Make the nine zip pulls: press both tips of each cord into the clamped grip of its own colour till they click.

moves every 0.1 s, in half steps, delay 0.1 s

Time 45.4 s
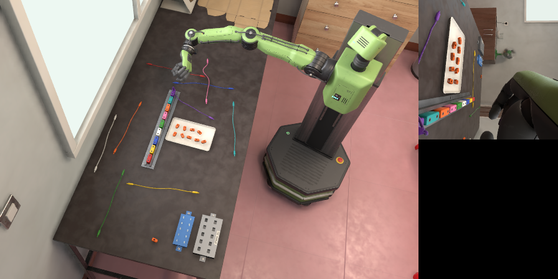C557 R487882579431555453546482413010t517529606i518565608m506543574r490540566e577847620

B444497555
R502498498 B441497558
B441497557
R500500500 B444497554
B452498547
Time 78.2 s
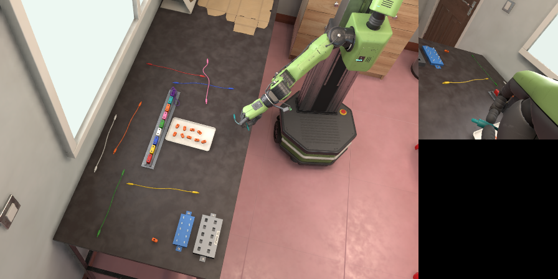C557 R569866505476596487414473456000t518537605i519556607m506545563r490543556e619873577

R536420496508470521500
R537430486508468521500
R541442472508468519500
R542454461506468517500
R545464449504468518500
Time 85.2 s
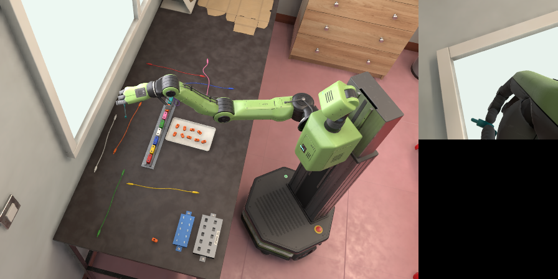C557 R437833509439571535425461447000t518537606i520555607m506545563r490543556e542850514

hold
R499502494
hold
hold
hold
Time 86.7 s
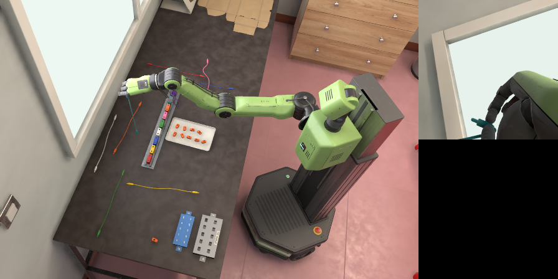C557 R439833516440571537423461450000t518537606i520555607m506545563r490543556e543850518

hold
hold
hold
hold
hold
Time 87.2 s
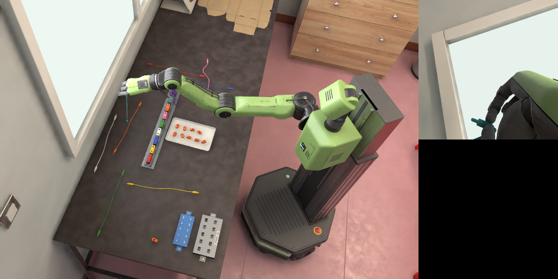C557 R439833516440571537423461450000t518537606i520555607m506545563r490543556e543850518

hold
hold
hold
hold
hold
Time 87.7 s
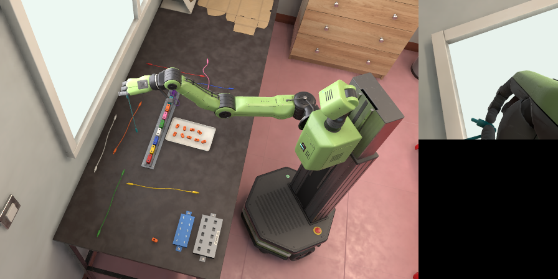C557 R439833516440571537423461450000t518537606i520555607m506545563r490543556e543850518

hold
hold
hold
Rt501504498i500494496
hold
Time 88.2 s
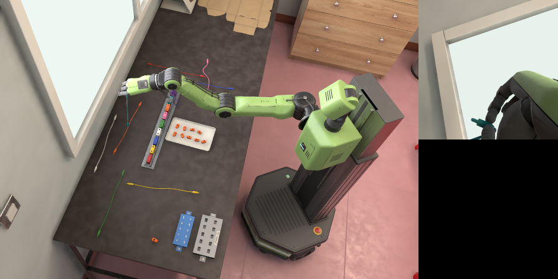C557 R439833516440571537423461450000t518537606i520555607m506545563r490543556e543850518

hold
hold
hold
hold
hold
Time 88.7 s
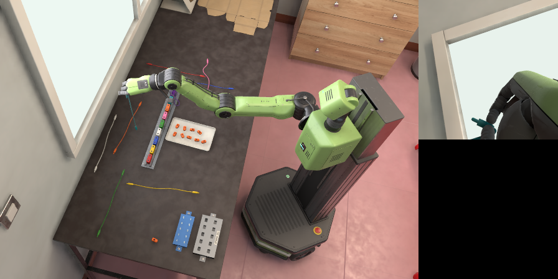C557 R439833516440571537423461450000t519537606i519555606m506545563r490543556e543850518

hold
hold
hold
hold
hold
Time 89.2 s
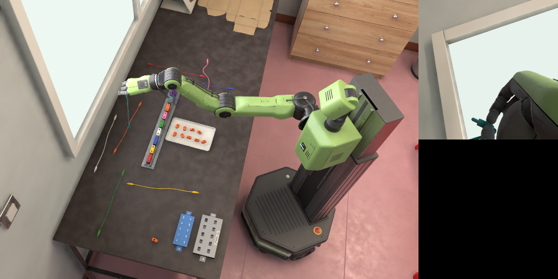C557 R439833516440571537423461450000t519537606i519555606m506545563r490543556e543850518

hold
hold
hold
hold
hold
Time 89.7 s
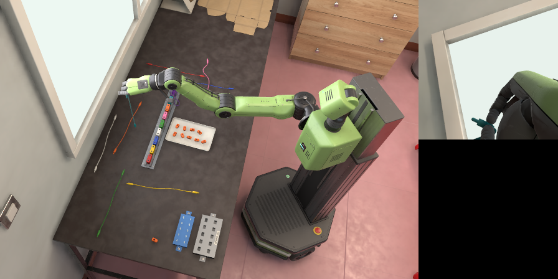C557 R439833516440571537423461450000t519537606i519555606m506545563r490543556e543850518

hold
hold
hold
hold
hold
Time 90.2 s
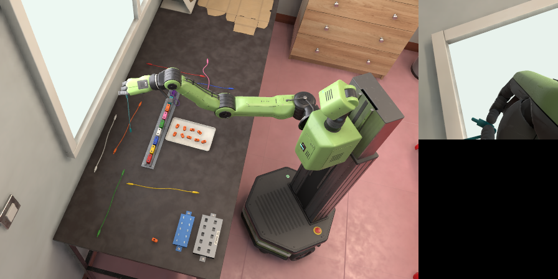C557 R439833516440571537423461450000t519537606i519555606m506545563r490543556e543850518

hold
hold
hold
hold
hold
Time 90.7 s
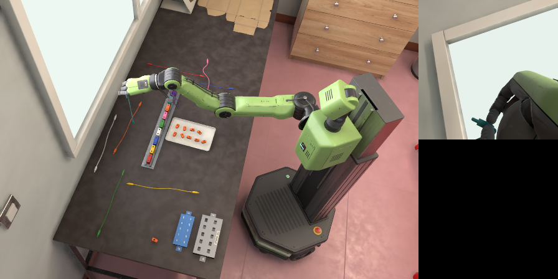C557 R439833516440571537423461450000t519537606i519555606m506545563r490543556e543850518

hold
hold
hold
hold
hold
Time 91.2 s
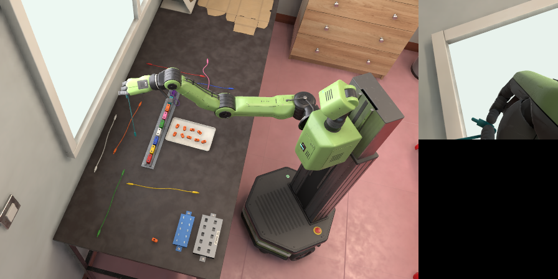C557 R439833516440571537423461450000t519537606i519555606m506545563r490543556e543850518

hold
hold
hold
hold
hold
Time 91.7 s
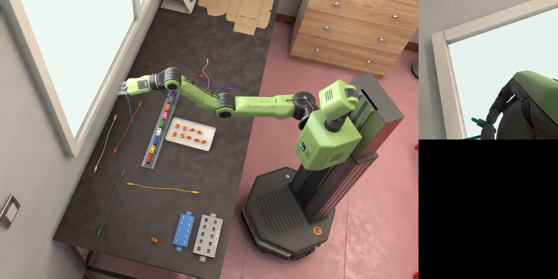C557 R439833516440571537423461450000t519537606i519555606m506545563r490543556e543850518

hold
hold
hold
hold
hold
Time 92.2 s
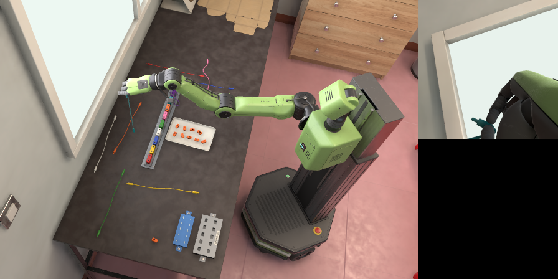C557 R439833516440571537423461450000t519537606i519555606m506545563r490543556e543850518

hold
hold
hold
hold
hold
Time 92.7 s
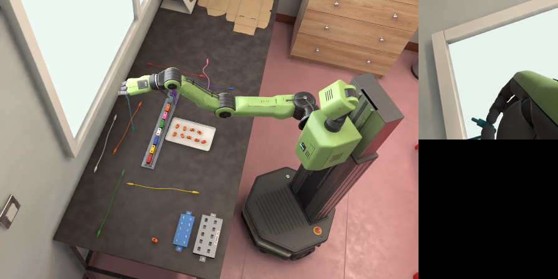C557 R439833516440571537423461450000t519537606i519555606m506545563r490543556e543850518

hold
R496522504498502502500
R495548509496504504500
R494570517497506506500
R500578524495508509500
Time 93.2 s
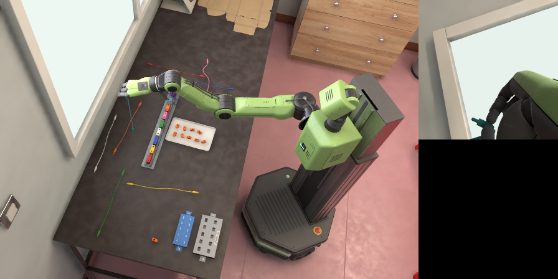C557 R438837517440570537423459452000t519537606i519555606m506545563r490543556e543855519

R520574540495512511500
R538566556495514513500
R553556567497514512500
R560546570497514510500t500507497i501493496
R560538574499514512500t500508496i501492495
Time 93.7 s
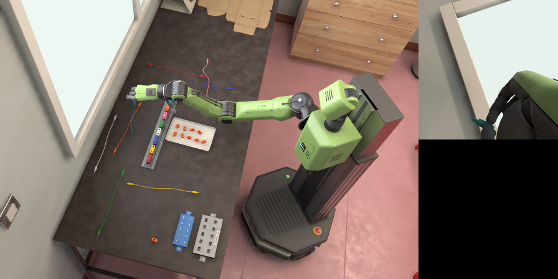C557 R445856529437566541423449462000t519537606i519555606m506545563r490543556e551880531

R560534578504510516500t501510496i502491494
R561530580508504521500t501511495i502489493
R558526576512498523500t501512494i502488492
R553532563518488520500t501512493i502487491
R549538549523480512500t501510495i500488492
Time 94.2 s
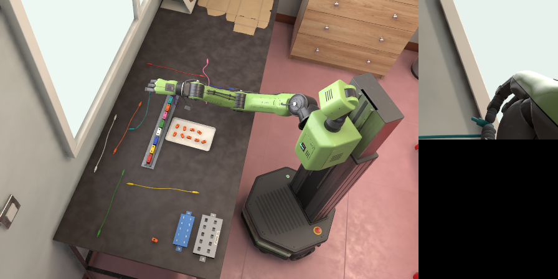C557 R461864550429552548430438464000t518538606i521555607m506545563r490543556e569892561

R545544542526476501500t502511494
R540546538525478491500t502512494i503487491
R536544535524482483500
R534538533526488477500i503487491
R529534529525496473500
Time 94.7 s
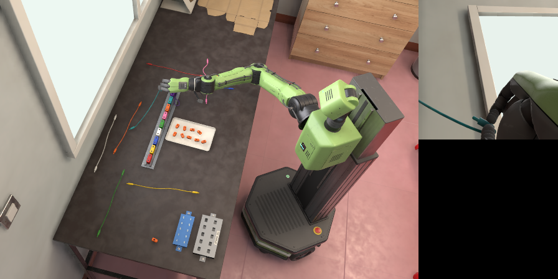C557 R472875562420542544440450438000t518538606i519555607m506545563r490543556e589873591

R523528524525502473500
R516526520526508477500
R512526517528514479500
R509526513529520485500
R507526509529520491500
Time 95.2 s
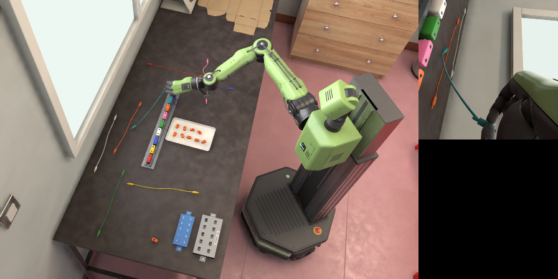C557 R478883569432546557430481432000t518538606i519555607m506545563r490543556e587838593

R505528510528520495500
R505532512526518499500
R505540508518516502500
R505546506510512501500
R504546504504508500500
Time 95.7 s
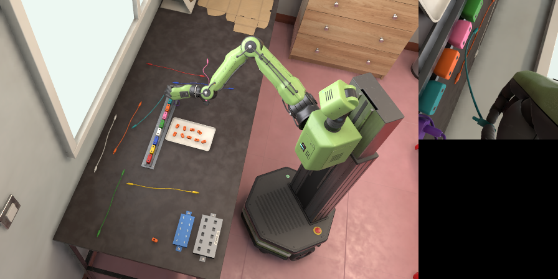C557 R480890572445532577418498442000t518538606i519555607m506545563r490543556e571821577

R502538504t501510495i503489492
R502522502t501505498i502492495
Rt500504499i501494496
hold
Rt500504498
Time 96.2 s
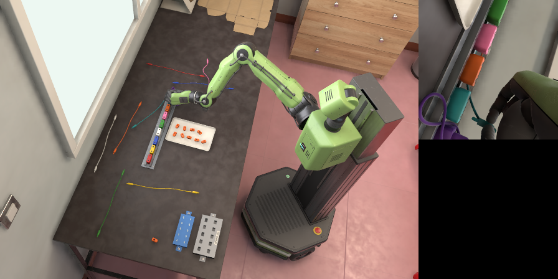C557 R481898572448531580416499446000t519537606i519555607m506545563r490543556e564822570

hold
hold
hold
hold
hold
R502504502504502502500t501507497i502492495
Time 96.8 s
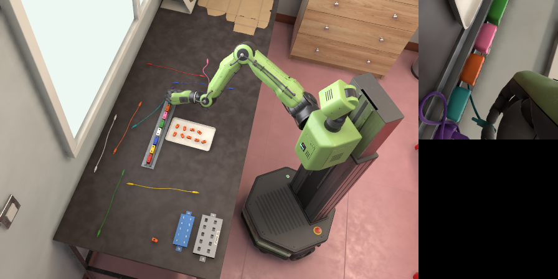C557 R481898573448531580416499446000t518537606i519555607m506545563r490543556e564822570

R502510502508502501500i502491494
R500514500t500508496
R500516500i501490494
R502512500
R502510500
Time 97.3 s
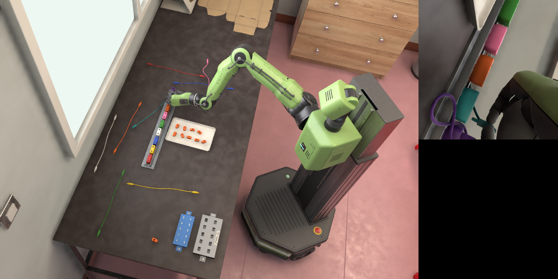C557 R481901573449528581416501446000t518537606i519555607m506545563r490543556e562824567

R500508498
R500508498500500500500
Rt501510496i502490493
Rt502512494i503488491
Rt502514493i502486490
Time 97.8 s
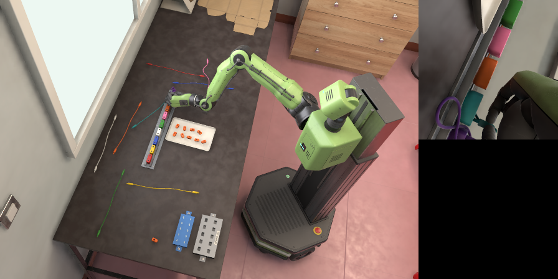C557 R481902573449528581415501447000t517538606i520556608m506545563r490543556e560824566

Rt503515491i502483487
Rt504517490i504482486
Rt505522486i505478482
R502504500t505526481i506475477
R504504500t506527480i507474476
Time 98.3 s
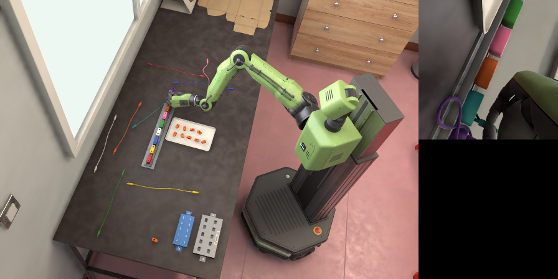C557 R481902573449528581415501447000t517538606i519555608m506545563r490543556e560824566

R504508500t506528479i507474475
R502510502500500500500i507473475
R502512502
R504516500
R504518500500500498500
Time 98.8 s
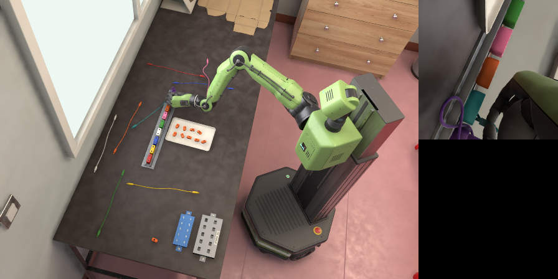C557 R482903573449527582415500447000t517540606i518556608m506545563r490543556e560825565

R504518502
R504520502
R504520502500500498500t506525480i508472473
R504520500
hold
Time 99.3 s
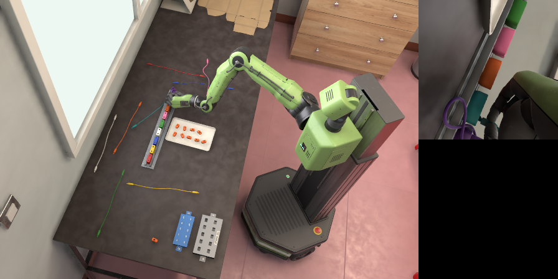C557 R482904573450527582415500448000t516541606i518558608m506545563r490543556e559826565

R502518500
hold
hold
hold
hold
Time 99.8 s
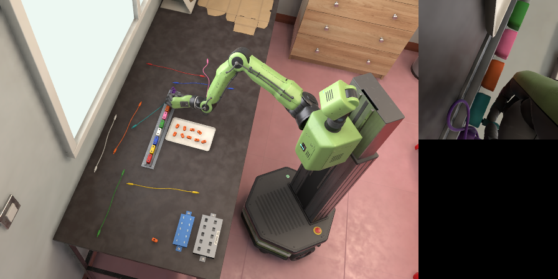C557 R482905573450527582415500448000t516541605i518558608m506545563r490543556e559826564

hold
hold
hold
Rt507524482
hold
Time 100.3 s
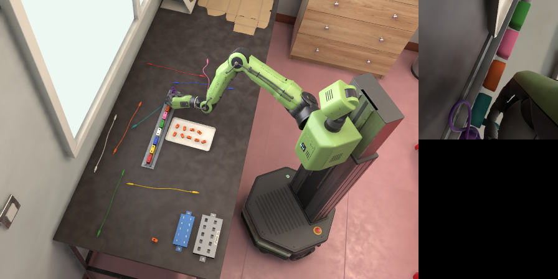C557 R482905573450527582415500448000t516541605i518558608m506545563r490543556e559826564

hold
R502506502500498496500
R502504500499498494500t505519487i506476481
Rt502507496i502490495
Rt500499500i500501500
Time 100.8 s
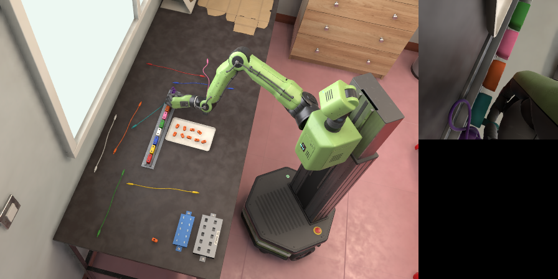C557 R482905573449528581415502447000t516541605i518558608m506545563r490543556e559826565

Rt500498500i500502500
Rt500497500i500503500
Rt500495500i500504500
Rt500491500i499506499m500499505r500498504
R500498500t501492501i499506499m500499506r500497506
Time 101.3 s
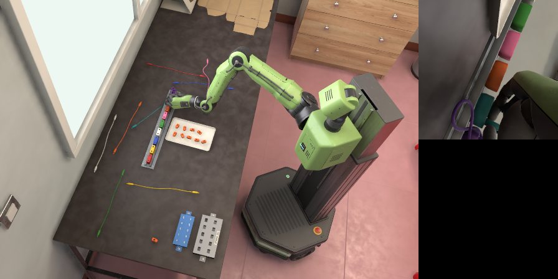C557 R482906573450529581415502447002t516537605i518562608m506545563r490543556e559826565

Ri499503500m500500506r500497507
Ri500499500m500500506r500499506
Rm500500505r500500504
Rm500499504
Rm500500502r500500501
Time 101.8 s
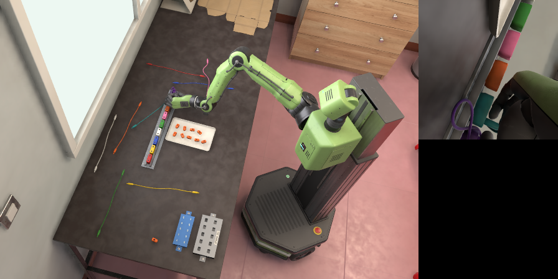C557 R482906573450529581415502447010t517530607i517565608m506544572r490540565e559826565

Rr500500501
Rm500500501
R502498498
R509492487500498500500
R516482476500496500500
R520468476498496502500
R520460484494500505500
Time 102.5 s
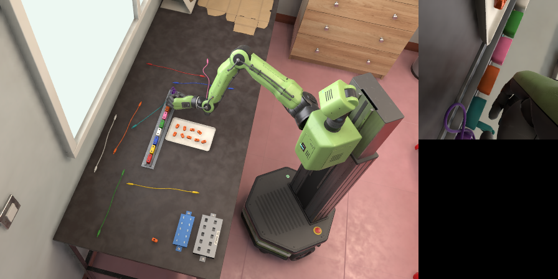C557 R484903570448529581416502445009t517530607i517565608m507543574r490540566e560824566

R522466500489508509500
R524474514481514514500
R524478520478518518500
R524478522476520521500
R526480521476520521500
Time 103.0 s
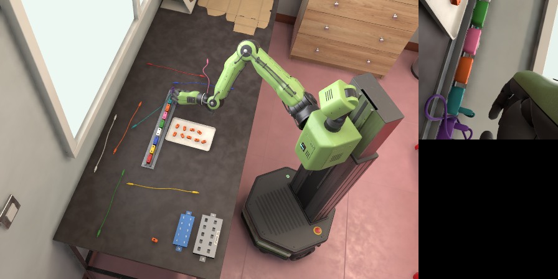C557 R491895572453535581412484456009t517530607i517565608m507543574r490540566e568823575

R526480521478520518500
R524480522478520518500
R522480520476520521500
R522480518476518521500
R520480518476518519500
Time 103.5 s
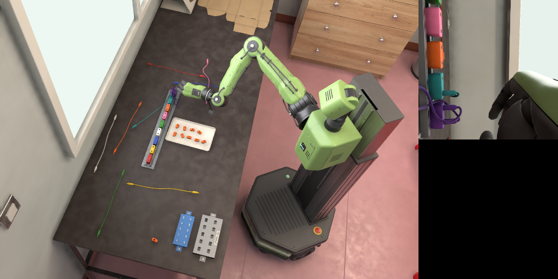C557 R498890577460545580411460478009t517530607i517565608m507543574r490540566e577828585

R518482518474518517500
R516484516474516517500
R509486513474516517500
R503486510474514517500
R497488506469512515500
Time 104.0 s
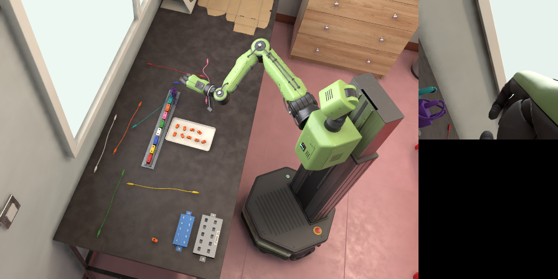C557 R502886581464559572417444504009t517530607i517565608m507543574r490540566e587841594

R488492503469510513500
R478496498467508511500
R469498493467508511500
R463500488467506509500
R456502484467506507500
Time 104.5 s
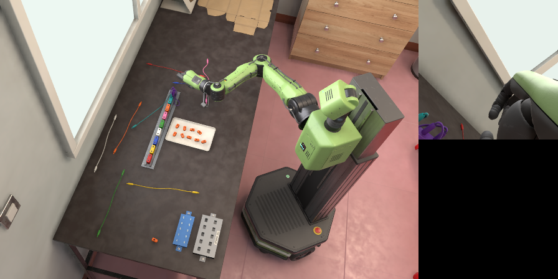C557 R496886580462575555425441530009t517530607i517565608m507543574r490540566e592867594

R450504479467506507500
R443504474466506505500
R439506470466506503500
R434510467464504502500
R430516461464504500500
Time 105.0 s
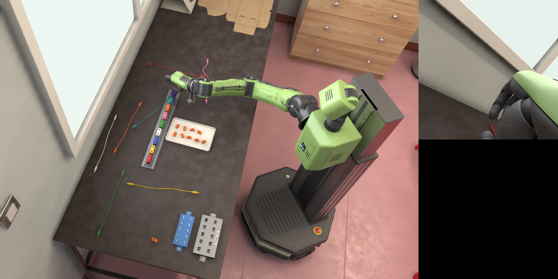C557 R481888572462587530430451552009t517530607i517565608m507543574r490540566e580888576

R429520455466502498500
R430526447466502498500
R432532441466502500500
R433538439468500499500
R435540436470500499500
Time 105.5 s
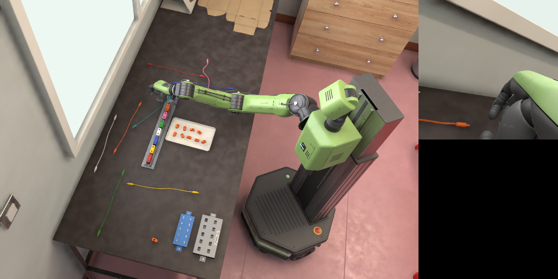C557 R461895557464593501430473566009t517530607i517565608m507543574r490540566e564891553

R437542434470502499500
R441542436470502499500
R445540437472502499500
R452538443476502498500
R465534451480502500500
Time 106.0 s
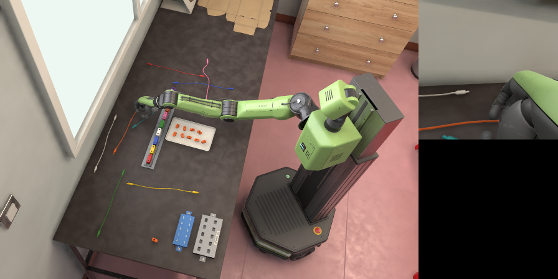C557 R445906537466591475430493571009t517530607i517565608m507543574r490540566e553883535

R476530466486502501500
R488532483492502501500
R496532496
R500520502
R500506502
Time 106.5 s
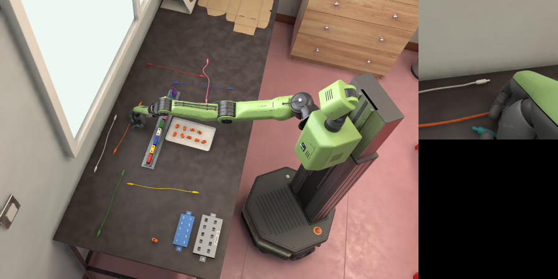C557 R441914531466588467431500572009t517530607i517565608m507543574r490540566e549876528

hold
hold
R500506502
R500512502
R500514500500500500500
R500512500t500502500i500497500
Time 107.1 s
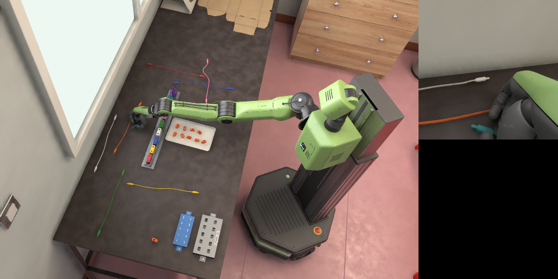C557 R441916531466588467431500572009t517530607i517565608m507543574r490540566e549876529

R500510500t500504499i500496499m500500499r500500499
R500510500498500502500t500502500i500498500m499500500r500501500
Rt501505498i501495498m500500499r500500499
R502506500500500500500t501508496i502492496m500500497r500500497
Rt501511495i502489495r500500497
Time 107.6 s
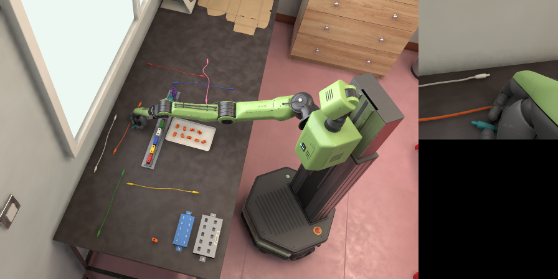C557 R440918531465587467431500572004t518533606i518562607m506543574r490540566e549877528

R500502500t501511495i502490495m500500497r500500497
Rm500500497r500500497
Rt501510495i502490495m500500497
Rt500506498i501493497m500500497r500500497
Rt499502500i499496499m500500497r500501497
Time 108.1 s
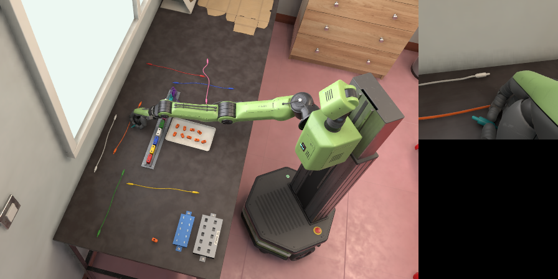C557 R441918531465588467431500572000t519539604i520557606m506543569r490540561e549877528

Rm500500497
R500500500t500504498i500494497m500500497r500501498
R500490500500500498500t500506497i501493496r500501498
R502476502502500498500t501507496i502491495m500501498
R505462514508498499500t500503498i501495497r500501499
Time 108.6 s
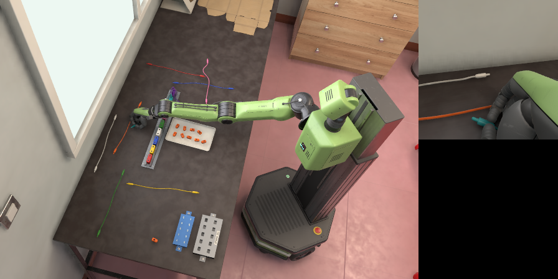C557 R441918531465588467431500572000t518538605i519557607m506544564r490542557e549877528

R511460529514496501500t500502499i501496498r500501499
R519460548520494502500m500501499
R526462562526492501500t500505499i500495498
R533460571532490501500
R538456574534490502500
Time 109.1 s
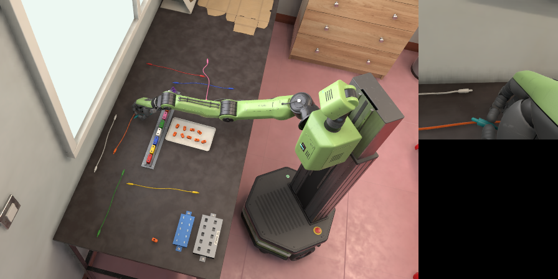C557 R445908541466592479428489568000t518538605i519557607m506545562r490543556e552881535

R542456572536492502500t501506497i502493496
R543458570536492502500
R545460568536492502500t501507496i502492495
R549460563536494500500t500505497i500494496
R552462557534496500500
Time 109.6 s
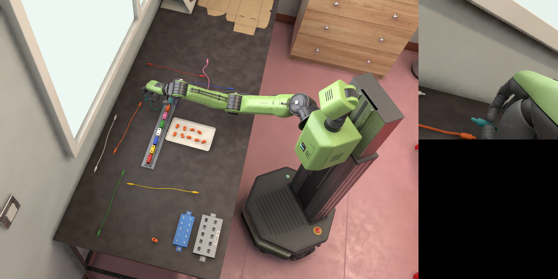C557 R456896562465593508423466555000t518538606i520557607m506545562r490543556e561888551

R556464555536496500500i500494497
R561470550536496498500t501507497i501493496
R565472546536496498500t501508496i502492495
R570476539536498496500t501507497i501493496
R574480533536498496500t501508496i502491495
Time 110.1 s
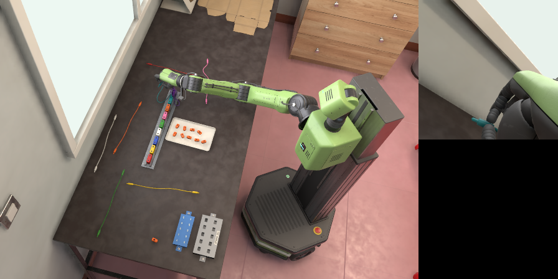C557 R472887577464585538421451537000t518538606i519556607m506545562r490543556e574888570

R573482525536498494500t501510495i502490494
R568484519535500492500t501511494i502489493
R562488514535500492500t502513493i502488492
R555492510535498490500t502513492i501487491
R547494503535496490500i500486491
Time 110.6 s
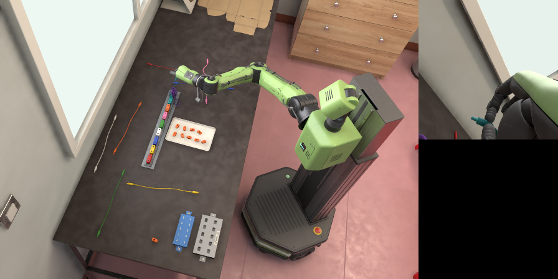C557 R491881585467570564418445518000t518539605i521556608m506545562r490543556e589872591

R536498498533496491500
R523504492533492489500
R509508485531488487500
R496512480529484485500
R488514477526482483500t502512494i502488492
